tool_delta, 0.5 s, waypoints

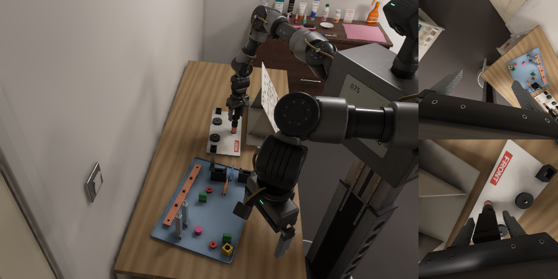R 186 1050 1391, 0 100 1, -81 0 -59, 62. L 145 614 418, 0 100 0, -46 0 89, 110. Base. Camera 1952, 3 66 75, 100 -5 0

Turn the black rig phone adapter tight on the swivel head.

R500500502500501437500 L500500500 B500500500
